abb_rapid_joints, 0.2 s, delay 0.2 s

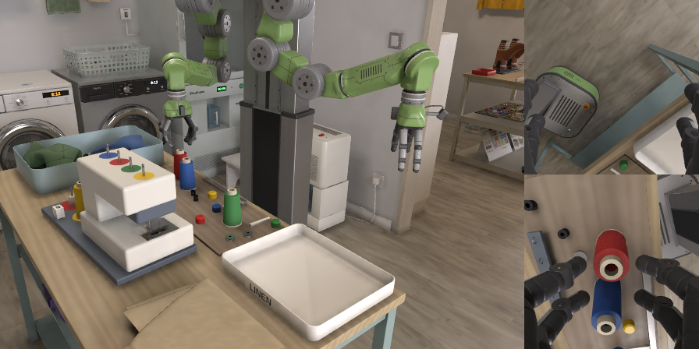R joints -21 -55 41 120 129 136 -10, 232 -138 917, 0 1 -100, -94 34 0, 44, tips 18 -30 147, 18 30 147, -18 30 146, -18 -30 146. L joints 95 -22 78 57 119 149 -123, 46 587 998, 0 0 -100, 84 55 0, 126, tips 18 74 147, 18 -74 147, -18 -74 147, -18 74 147. Torso joints 797. Base. Camera 1152 1040 1422, -70 -60 -39, -66 75 1
T_ROB_R: MoveAbsJ [-20.9,-54.7,41.5,120.1,129.4,135.8,-10.0], vmax, fine, tool0;
T_ROB_R: g_MoveTo 43.5;
T_ROB_R: Set_thumb [18.3,-29.9,146.8];
T_ROB_R: Set_index [18.4,29.7,146.5];
T_ROB_R: Set_middle [-18.4,29.7,146.1];
T_ROB_R: Set_ring [-18.4,-30.0,146.5];
T_ROB_L: MoveAbsJ [95.0,-22.3,78.1,57.4,118.9,149.1,-122.9], vmax, fine, tool0;
T_ROB_L: g_MoveTo 126.1;
T_ROB_L: Set_thumb [18.4,74.0,146.6];
T_ROB_L: Set_index [18.4,-74.1,146.5];
T_ROB_L: Set_middle [-18.4,-74.1,146.5];
T_ROB_L: Set_ring [-18.4,74.1,146.5];
Set_torso [797.1];
Set_base [0.0,0.0,0.0];

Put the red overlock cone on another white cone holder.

T_ROB_R: MoveAbsJ [-20.7,-53.8,40.3,119.7,130.3,134.5,-9.3], vmax, fine, tool0;
T_ROB_R: g_MoveTo 43.3;
T_ROB_R: Set_thumb [18.2,-30.0,146.9];
T_ROB_R: Set_index [18.4,29.6,146.6];
T_ROB_R: Set_middle [-18.4,30.0,146.0];
T_ROB_R: Set_ring [-18.4,-29.3,146.7];
Set_base [0.2,0.1,0.0];
